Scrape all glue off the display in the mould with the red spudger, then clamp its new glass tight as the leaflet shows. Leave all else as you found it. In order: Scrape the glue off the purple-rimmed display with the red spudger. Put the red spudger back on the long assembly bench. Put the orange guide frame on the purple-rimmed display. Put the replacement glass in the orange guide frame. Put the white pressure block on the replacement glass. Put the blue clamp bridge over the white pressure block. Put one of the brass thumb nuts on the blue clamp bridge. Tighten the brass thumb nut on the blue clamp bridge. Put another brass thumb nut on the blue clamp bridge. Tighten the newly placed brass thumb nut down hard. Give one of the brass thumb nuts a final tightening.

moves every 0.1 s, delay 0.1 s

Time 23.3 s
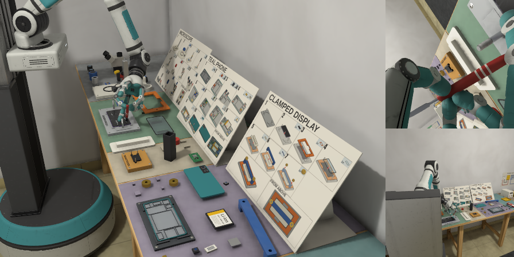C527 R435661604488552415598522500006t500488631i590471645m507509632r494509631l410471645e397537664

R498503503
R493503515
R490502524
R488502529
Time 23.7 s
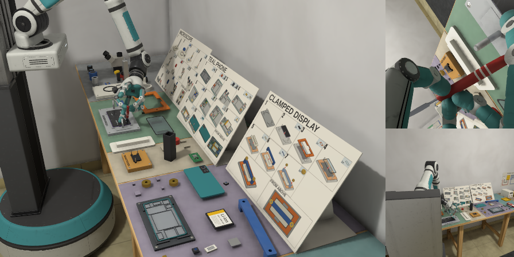C527 R434662606489552415598521500006t500488631i590471645m506508631r493508631l410471645e398538664

R488500529
R488500528
R487500528
R487500528
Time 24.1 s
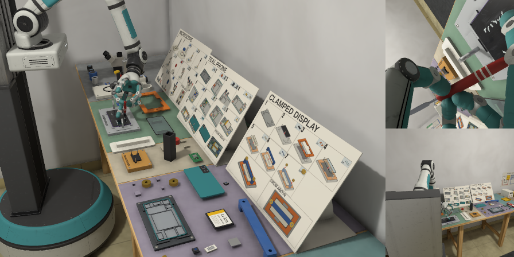C527 R430662618489551415598521500006t500488631i590471645m506508631r493508632l410471645e397536672

R487501527
R487500527
R487499526
R491496519
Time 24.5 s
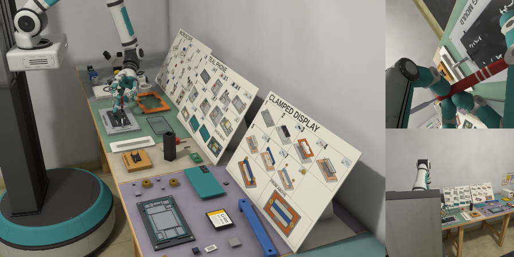C527 R424662630489551415598521500006t500488631i590471645m506508631r493508632l410471645e396534679

R495494509
R502495492
R509498475
R515500460
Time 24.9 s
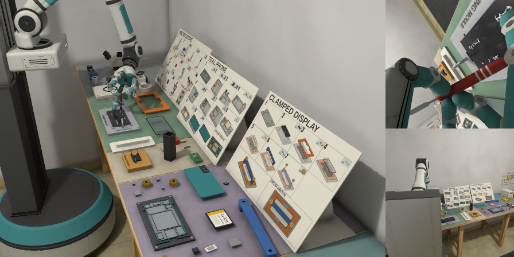C527 R424660631489551415598521500006t500488631i590471645m507508631r493508631l410471645e394533682

R519500451
R519500449
R518500452
R513500465
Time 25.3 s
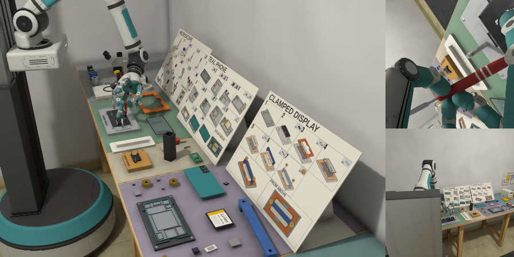C527 R433661610488552415598521499006t500488631i590471645m506508631r493508631l410471645e397535669

R507501479
R502502494
R497504507
R493503518
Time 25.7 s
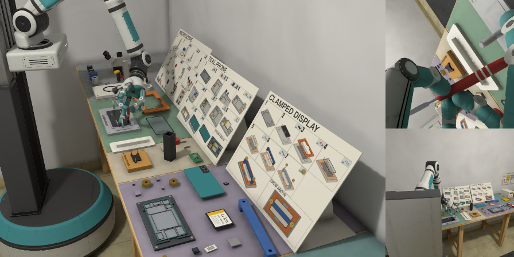C527 R436662603489552415598521500006t500488631i590471645m506508631r493508632l410471645e398538663

R490501524t500513492m495484485
R489500527
R488500528
R488500528
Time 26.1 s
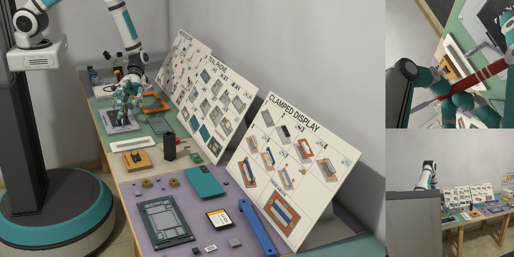C527 R432662613489551415598521500006t500488631i590471645m506508631r493508632l410471645e398537668

R488500528
R488500527
R487500527
R487500527
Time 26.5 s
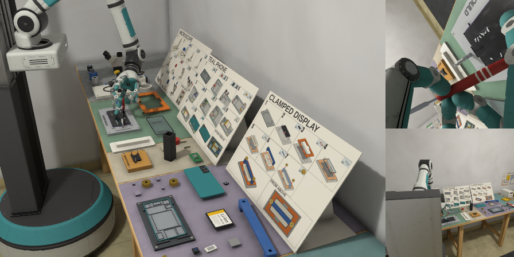C527 R427662625489551415598521500006t500488631i590471645m506508631r493508632l410471645e397535676

R488500525
R491496519
R493492513
R496493506
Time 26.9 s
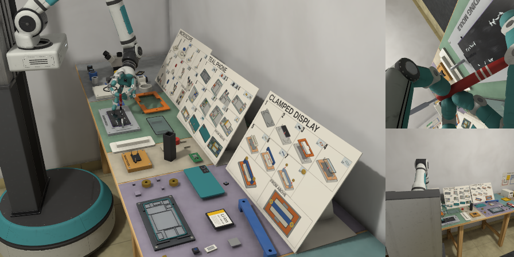C527 R422661635489551415598521500006t500488631i590471645m507508631r493508632l410471645e395533683

hold
hold
Rt500514491m496484485
R500499497
R504500487
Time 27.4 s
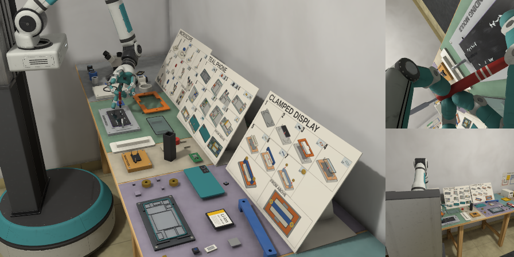C527 R422660636489551415598521500006t500488631i590471645m507508631r493508632l410471645e393532684

R510500475500499501500
R515501461
R518501451499499501500
R520501448499499501500
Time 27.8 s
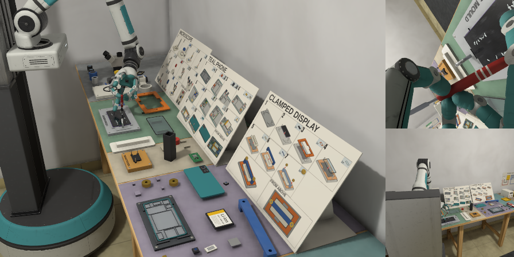C527 R426660625489551415598522500006t500488631i590471645m507508631r493508632l410471645e395533677

R519501451499499501500
R515501462
R509501475499498500500
R503503490
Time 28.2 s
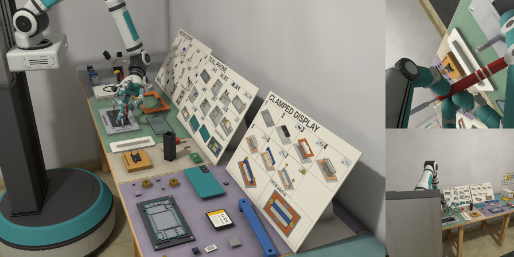C527 R435661605488550414597524501006t500488631i590471645m507508631r493508632l410471645e398538665

R498505504
R494503516500500500500
R490501524
R489500527
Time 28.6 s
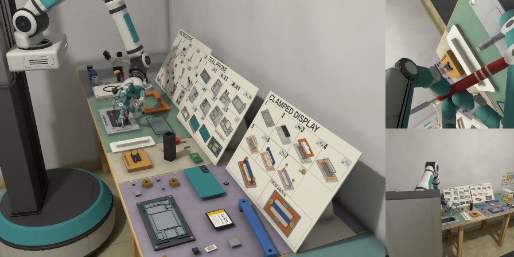C527 R435662605489550414597524502006t500488631i590471645m507508631r493508632l410471645e399539665

R488500528
R488501528
R488500528
R487500528
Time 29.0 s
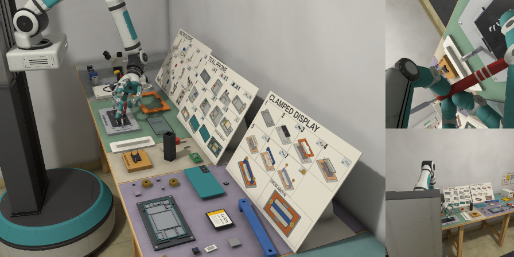C527 R430662617489550414597524502006t500488631i590471645m506508631r493508632l410471645e398537672

R487500527
R487500527
R487500526
R491497519
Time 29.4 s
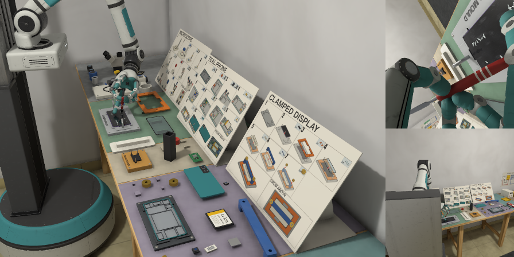C527 R425662629489550414597524502006t500488631i590471645m507508631r493508632l410471645e397535680

R495493509
R501494492
R509498475
R515500460
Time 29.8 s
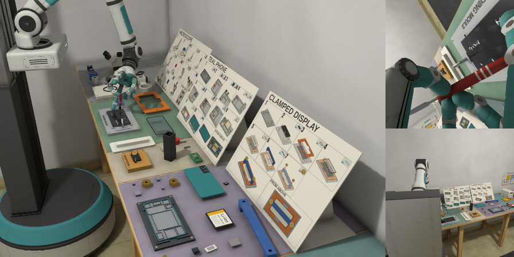C527 R424660633489549414597524502006t500488631i590471645m507508631r493508632l410471645e395534682

R518500451
R519500449
R519500452
R514501465
